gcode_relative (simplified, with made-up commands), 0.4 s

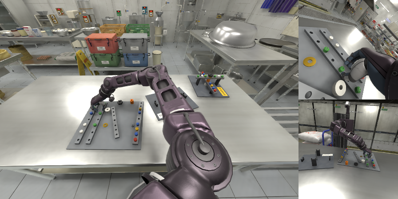R 587 -194 54, 5 9 -100, 59 80 10, 22, tips 13 20 104, 20 54 105, 5 55 104, -8 34 55, -18 33 50. Base. Head -52 44. Camera 102 -68 531, 44 -57 -70, -79 -61 0

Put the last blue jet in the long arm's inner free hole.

G91 G1 X38.0 Y34.9 Z-14.1 A-1.7 B1.5 C-1.8 S24.4
M100 (thumb) -2.1 -14.9 4.5
M100 (index) 1.5 11.0 2.6
M100 (middle) 1.4 9.6 3.5
M100 (ring) 0.0 -0.3 2.0
M100 (little) -0.2 0.2 1.5
